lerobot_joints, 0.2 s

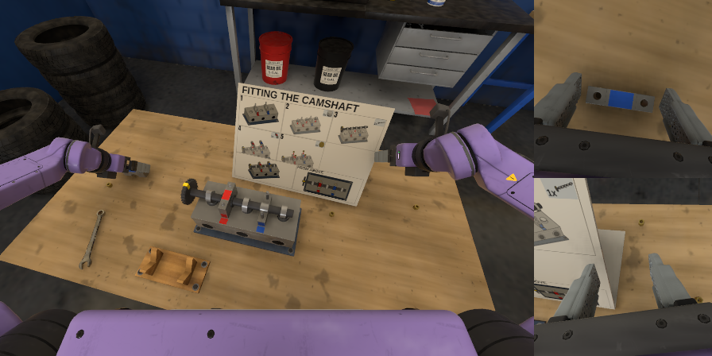R joints 130 93 54 135 42 79 25, 481 -331 177, 61 0 -79, 0 -100 0, 60. L joints 127 79 32 99 75 44 1, 552 457 38, 50 -6 -87, -13 -99 0, 94. Torso joints 746. Base. Head 0 56. Camera 121 0 610, 56 0 -83, 0 -100 0
{"right_j1.pos": 130.5, "right_j2.pos": 92.7, "right_j3.pos": 54.0, "right_j4.pos": 135.1, "right_j5.pos": 42.4, "right_j6.pos": 79.5, "right_j7.pos": 24.9, "right_grip.pos": 64, "left_j1.pos": 126.5, "left_j2.pos": 78.7, "left_j3.pos": 32.3, "left_j4.pos": 98.8, "left_j5.pos": 75.2, "left_j6.pos": 44.2, "left_j7.pos": 1.5, "left_grip.pos": 100, "t1.pos": 746.0, "forward.pos": 0.0, "left.pos": 0.0, "turn_left.pos": 0.0, "pan.pos": 0.0, "tilt.pos": 56.0}

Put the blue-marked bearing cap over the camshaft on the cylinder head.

{"right_j1.pos": 130.5, "right_j2.pos": 92.8, "right_j3.pos": 54.1, "right_j4.pos": 135.1, "right_j5.pos": 42.4, "right_j6.pos": 79.5, "right_j7.pos": 24.8, "right_grip.pos": 64, "left_j1.pos": 124.5, "left_j2.pos": 77.7, "left_j3.pos": 32.2, "left_j4.pos": 98.0, "left_j5.pos": 76.4, "left_j6.pos": 41.7, "left_j7.pos": 2.3, "left_grip.pos": 100, "t1.pos": 746.0, "forward.pos": 0.1, "left.pos": 0.0, "turn_left.pos": 0.0, "pan.pos": 0.0, "tilt.pos": 56.0}
